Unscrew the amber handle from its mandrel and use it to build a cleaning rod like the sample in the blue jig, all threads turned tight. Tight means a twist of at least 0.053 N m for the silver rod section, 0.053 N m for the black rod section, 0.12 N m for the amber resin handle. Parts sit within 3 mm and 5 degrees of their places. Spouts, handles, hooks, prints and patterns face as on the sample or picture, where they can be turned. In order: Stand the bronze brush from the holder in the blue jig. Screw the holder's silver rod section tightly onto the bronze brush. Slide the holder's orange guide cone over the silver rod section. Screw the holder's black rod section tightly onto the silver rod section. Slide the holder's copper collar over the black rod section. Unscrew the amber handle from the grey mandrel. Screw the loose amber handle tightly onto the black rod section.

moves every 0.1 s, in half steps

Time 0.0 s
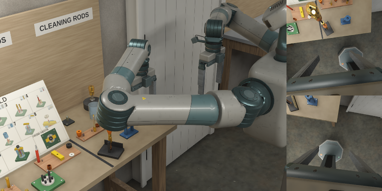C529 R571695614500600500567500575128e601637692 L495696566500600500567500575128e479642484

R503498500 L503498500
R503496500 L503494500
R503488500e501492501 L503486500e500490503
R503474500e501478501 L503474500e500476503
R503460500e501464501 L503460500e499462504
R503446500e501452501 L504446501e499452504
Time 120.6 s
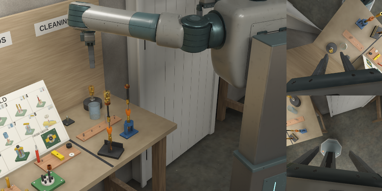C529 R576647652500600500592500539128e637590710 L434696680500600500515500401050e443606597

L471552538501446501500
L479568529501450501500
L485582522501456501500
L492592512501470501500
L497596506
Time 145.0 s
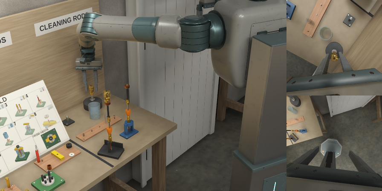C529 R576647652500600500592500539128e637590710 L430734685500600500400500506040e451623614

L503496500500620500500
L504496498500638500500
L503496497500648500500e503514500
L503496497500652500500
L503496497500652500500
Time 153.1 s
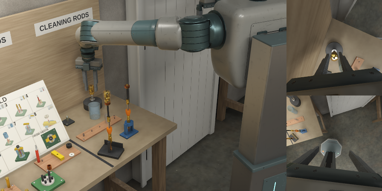C529 R576647652500600500592500539128e637589710 L430733685500600500595500469040e450628610

L503498497500650500500
L501498499500630500500
L503496500500602500500
L504496498500566500500
hold
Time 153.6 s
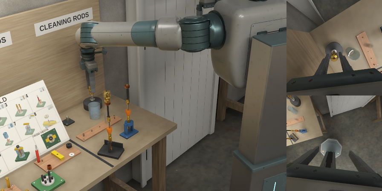C529 R576647652500600500592500539128e637590710 L430733685500600500541500409040e450629610

L503496497
L501496499501504501485
hold
hold
hold
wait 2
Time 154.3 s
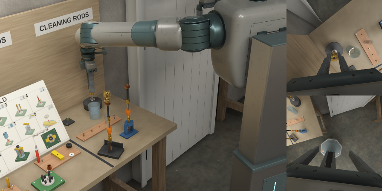C529 R576647652500600500592500539128e637590710 L430733685500600500536500407030e450630609

L503496497499460501500
L503496497499418501500e508496512
L503496497500380500500
L503496497500362500500
L503496497500352500500e505500515
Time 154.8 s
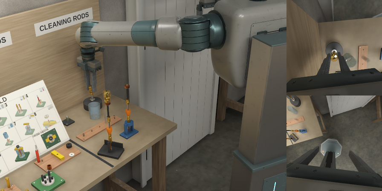C529 R576647652500600500592500539128e637589710 L430733685500600500584500445030e450629610

L503496497500348500500
L503496497500348500500
L503496497500348500500e506496514
L503496497500348500500
L503496497500346500500
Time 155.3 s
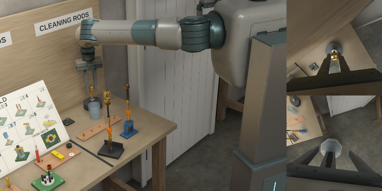C529 R576647652500600500592500539128e637589710 L430733685500600500590500544030e450627610

L503496497500346500500e506498514
L503496497500346500500
L503496497500348500500e508492515
L503496497500348500500
L503496497500348500500
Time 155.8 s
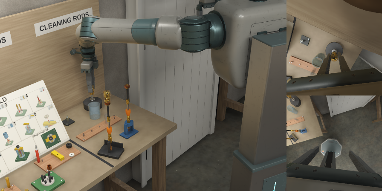C529 R576647652500600500592500539128e637589710 L430733685500600500517500599030e450625611

L503496497500346500500e508496515
L503496497500346500500
L503496497500346500500
L503496497500348500500e508496515
L503496497500352500500
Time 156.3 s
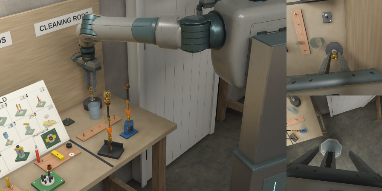C529 R576647652500600500592500539128e637590710 L430733685500600500417500556030e451624613

L503496497500370500500
L503496497500396500510
L503496497500434500500
L504496498500464500500
hold
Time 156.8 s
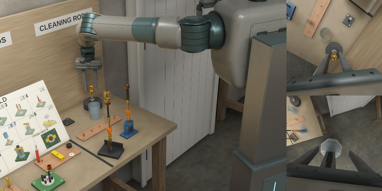C529 R576647652500600500592500539128e637590710 L430733685500600500400500503040e451623613

hold
hold
hold
hold
L501498499500524500500e508504510
L503498500500548500500
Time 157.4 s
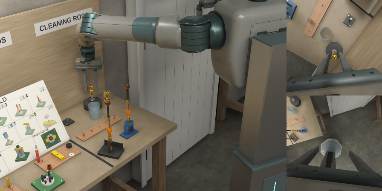C529 R576647652500600500592500539128e637590710 L430733685500600500400500502040e451623613

L503496500500584500500
L504496498500612500500
L503496497500632500500e503514500
L503496497500636500500
L501496499501622501500
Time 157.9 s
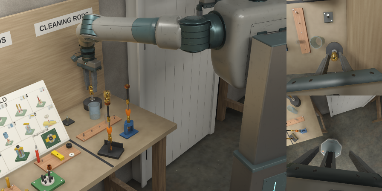C529 R576647652500600500592500539128e637590710 L430733685500600500427500569040e451624613

L504498498500598500500
L503498497500562500500
hold
hold
L503496500500504500460
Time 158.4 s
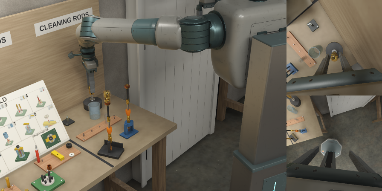C529 R576647652500600500592500539128e637590710 L430733685500600500463500593040e451625612

hold
hold
L504496498
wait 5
L506496500
hold
hold
L506496500500480500500e508500512
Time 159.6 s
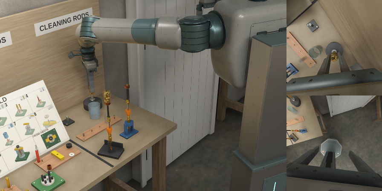C529 R576647652500600500592500539128e637590710 L430733685500600500464500593030e451625612

L506496500500456500500
L504496498500424500500
L504494498501398501500e505494510
L504494498501380501500
L504494498500376500500
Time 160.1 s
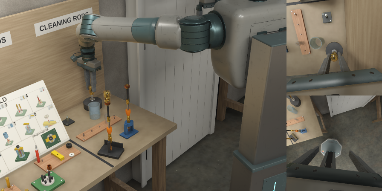C529 R576647652500600500592500539128e637590710 L430733685500600500418500558030e451624613

L504494498500390500500e508494512
L504494498500412500500
L504492498500442500500
L504488498
L504486498
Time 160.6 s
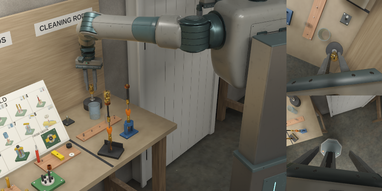C529 R576647652500600500592500539128e637590710 L430732685500600500401500513030e451622614

L503484497
hold
hold
hold
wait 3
L503482500
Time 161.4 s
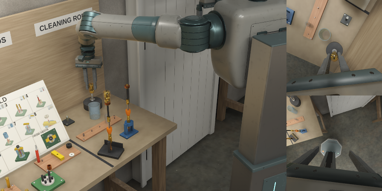C529 R576647652500600500592500539128e637590710 L430731685500600500401500512030e451621613

L507466495
L520446481501506501500
L539434460500514500500
L559424435500526500500
L574418416499536499500
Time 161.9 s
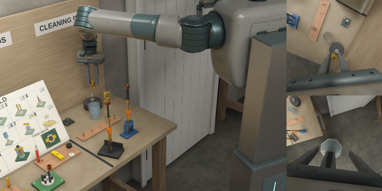C529 R576647652500600500592500539128e637590710 L435722681500600500402499518030e446613606

L582416402499544499500e460450396
L586418394499548499500
L587420393499550499500e468478390
L586420391499550499500e474486392
L584418393499550499500e480484395
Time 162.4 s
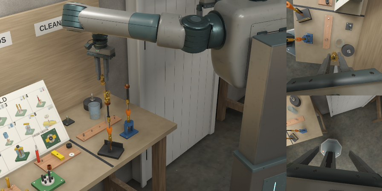C529 R576647652500600500592500539128e637590710 L451706661499600501412499548030e439604583

L583418392499550499500e486484403
L584420390499552499500e490480404
L586420391497552500500
L586420391497550500500
L584422393497550500500
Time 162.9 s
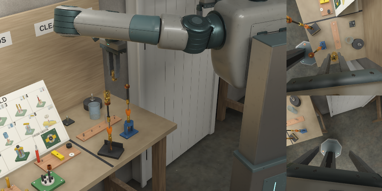C529 R576647652500600500592500539128e637590710 L466690640499600501434499575030e437601563

L579432399499544499500
L571446408499538499500
L556470427497528497500
L541492446
L527506468
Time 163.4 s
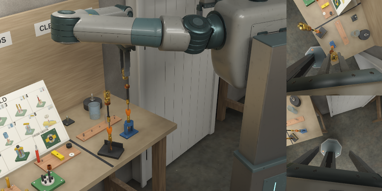C529 R576647652500600500592500539128e637590710 L478681624500600501452499588030e437602550

L515510484497504500500
L507508493
hold
hold
hold
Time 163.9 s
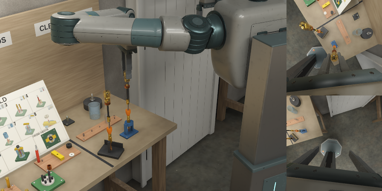C529 R576647652500600500592500539128e637590710 L480683621500600500455500589030e437602550

hold
hold
hold
L501500499
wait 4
L503504500e499496504
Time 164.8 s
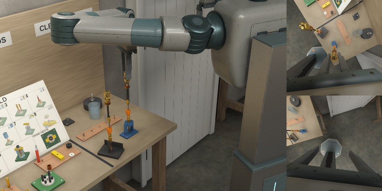C529 R576647652500600500592500539128e637590710 L480683621500600500455500589030e437603550

L501512499e500494506
L501516499e499498504
L501514499
L504512498501500501500
L504510498
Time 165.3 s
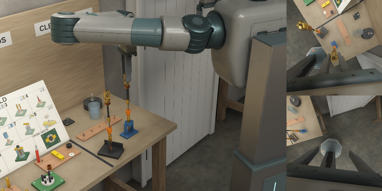C529 R576647652500600500592500539128e637590710 L480687621500600500455500589030e437603550

L504508498
hold
hold
hold
L503500500500542500500
L503500500500584500500
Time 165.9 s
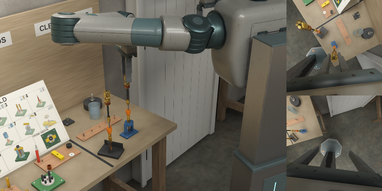C529 R576647652500600500592500539128e637590710 L480687621500600500458500591030e437603551

L503500500500622500500
L503500500500640500500e499498501
L503500500500650500500
L503500500500652500500
L503500500500654500500e499496501
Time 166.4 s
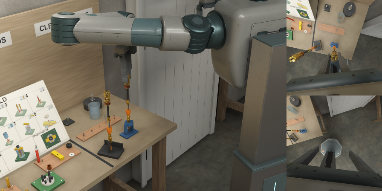C529 R576647652500600500592500539128e637590710 L480687621500600500546500589030e437603551

L503500500500654500500
L503500500500654500500
L504500498500654500500e502496507
L504500498500654500500
L504500498500654500500
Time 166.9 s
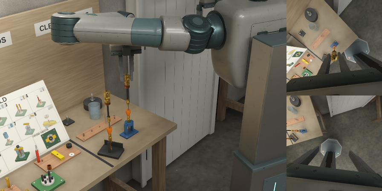C529 R576647652500600500592500539128e637590710 L480687622500600500600500506030e437603551

L504500498500654500500e500496506
L504500498500654500500
L504500498500654500500
L504500498500654500500
L504500498500654500500e500496503
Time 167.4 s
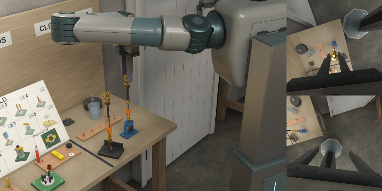C529 R576647652500600500592500539128e637590710 L480687622500600500555500417030e437603551

L503500497500654500500
L503500497500654500500
L503500497500654500500
L503500497500654500500
L503500497500654500500
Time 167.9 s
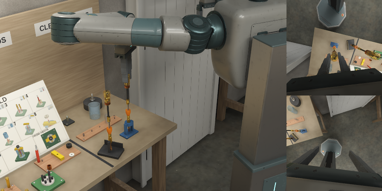C529 R576647652500600500592500539128e637590710 L480687621500600500455500411030e437603551

L501500499500654500500
L501500499500652500500
L501500499500652500500
L503500500500648500500
L503500500500630500500e499498504
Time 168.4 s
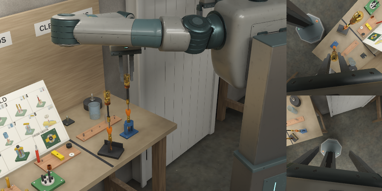C529 R576647652500600500592500539128e637590710 L480687621500600500400500493030e437604550

L503500500500604500510
L501500499500568500500
hold
hold
hold
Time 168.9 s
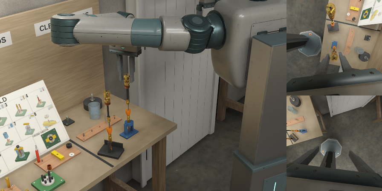C529 R576647652500600500592500539128e637590710 L480688621500600500408500539040e437604551

L504498498
hold
hold
L503498500500478500500
L503498500500450500500
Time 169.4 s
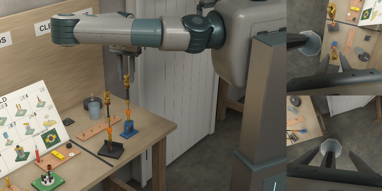C529 R576647652500600500592500539128e637590710 L480688621500600500407500538040e437604551

L503496500501412501500e500498503
L504496498501382501500
L504496498501362501500
L504498498500352500500e500498506
L501498499500348500500
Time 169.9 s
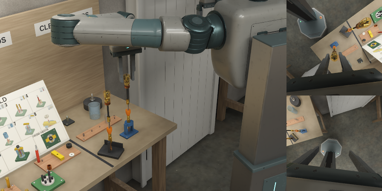C529 R576647652500600500592500539128e637590710 L480688621500600500411500454040e437604550

L501498499500348500500
L503498500500348500500
L504498498500348500500e500498506
L504498498500348500500
L504498498500348500500
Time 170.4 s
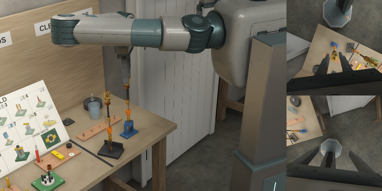C529 R576647652500600500592500539128e637590710 L480688621500600500494500400040e437604550

L504498498500346500500
L503498497500346500500e502498504
L501498499500346500500
L501496499500348500500
L503496500500348500500
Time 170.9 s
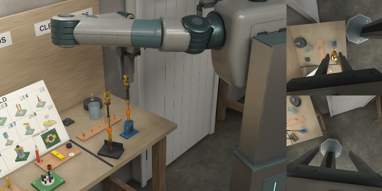C529 R576647652500600500592500539128e637590710 L480688621500600500584500445040e437605550

L503498500500348500500e500498508
L504498498500348500500
L504498498500348500500
L504498498500346500500
L503498500500346500500e500498506
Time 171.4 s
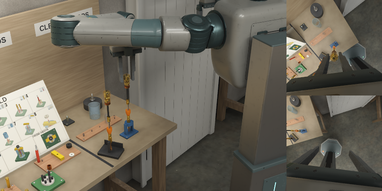C529 R576647652500600500592500539128e637590710 L480688621500600500590500544040e437605550

L501498499500346500500
L501498499500348500500
L504496498500348500500
L504498498500348500500e499498504
L504498498500348500500
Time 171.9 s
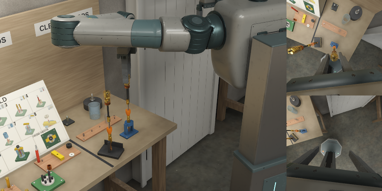C529 R576647652500600500592500539128e637590710 L480688621500600500507500600040e437605550

L503498500500350500500
L503498500500370500500
L501498499500396500500
L503498500500434500500
hold
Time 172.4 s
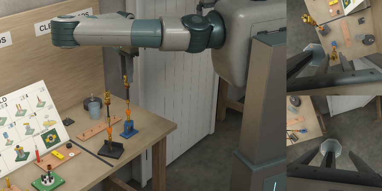C529 R576647652500600500592500539128e637590710 L480688621500600500437500578040e436606550

L504498498501486501500
L504498498501496501487e500492503
hold
L501496499500500500500
hold
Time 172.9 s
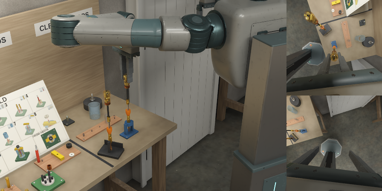C529 R576647652500600500592500539128e637590710 L480688621500600500434500576030e437605550

hold
hold
L504496498
hold
hold
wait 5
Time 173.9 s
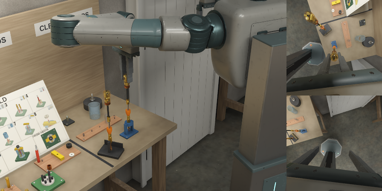C529 R576647652500600500592500539128e637590710 L480688621500600500434500576030e437605550

L504496498500530500500
L504496498500562500500
L504496498500600500500
L503496500500626500500
L503496500500642500500e500496503
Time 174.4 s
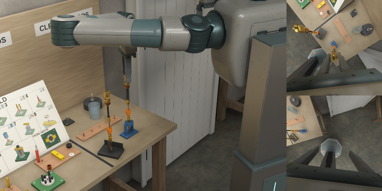C529 R576647652500600500592500539128e637590710 L480688621500600500473500596030e436605550

L503496500500648500500
L503496500500652500500
L501496499500652500500e500496503
L503496497500652500500
L504496498500652500500
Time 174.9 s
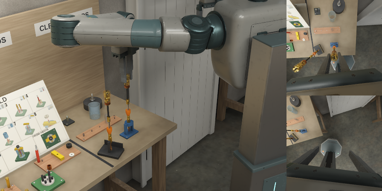C529 R576647652500600500592500539128e637590710 L480688621500600500568500573030e437605550

L504496498500654500500e499496501
L504496498500654500500
L503496500500654500500
L503496500500652500500e499496501
L503496500500652500500
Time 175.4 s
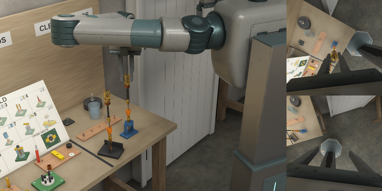C529 R576647652500600500592500539128e637590710 L480688621500600499598500478030e437605551

L504496498500652500500
L504496498500654500500e499496501
L504496498501654499500
L504496498501654499500
L503496497500652500500e500496500
